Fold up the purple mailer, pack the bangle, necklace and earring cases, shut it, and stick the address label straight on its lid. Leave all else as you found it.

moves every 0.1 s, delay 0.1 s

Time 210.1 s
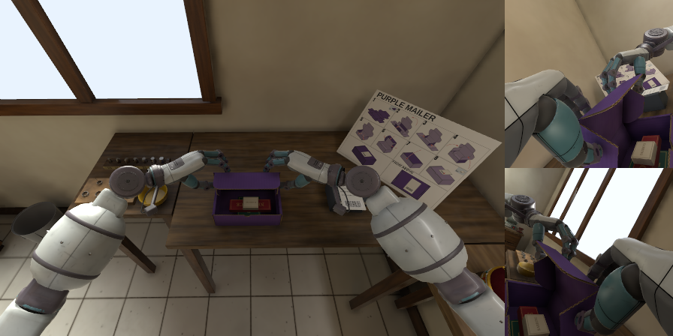C549 R518641358436573525438432540050t521523654i530594655m506593655e622638240 L471641359564573525439568460049t521477653i530407655m506407654e379641236 E500549

R501520488504478509500t502501499i500499499 L499519489504522491500
R500515492502480506500 L500515493502520494500
R500509496500486503500i500498500 L497510496500513497500
R500505498i500498500 L492503498500505499500
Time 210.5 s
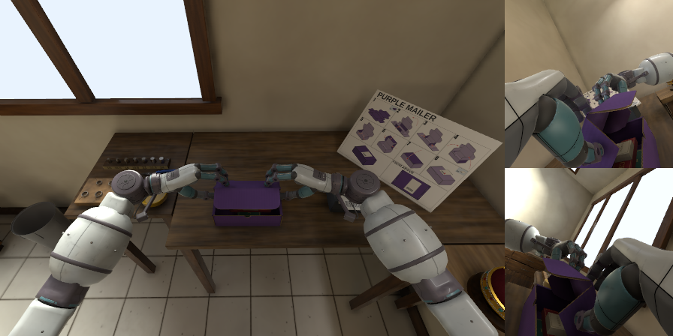C549 R518647353424564510438424519050t522523653i530594654m506593655e615642244 L471647354576565510438576481049t523477653i530407655m506407654e384643241 E500549

Rt500501500 L488496501499496501500
L485490504499489503500
R499500499 L486480505499486503500t499501500
Rt499501500 L488469506499488503500t498501500
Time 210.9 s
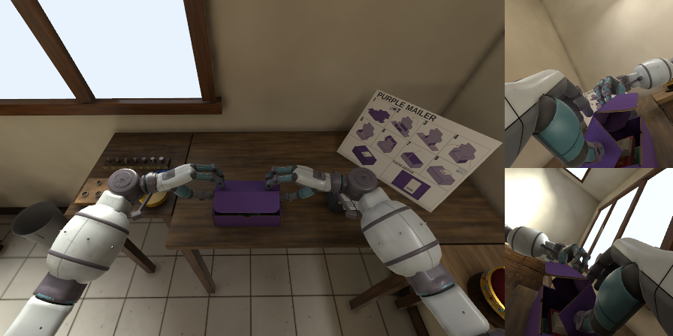C549 R518648353424564507438424518050t523523653i530594654m506593655e615642245 L466646355573566514438574475049t523476653i530407655m506407654e380642237 E500549

Ri500498500 L492459506497488505500e470479497
L496454505494485508500
Rt499501501 L504463501492483510500
Ri500497500 L513478497491483510500e468469506
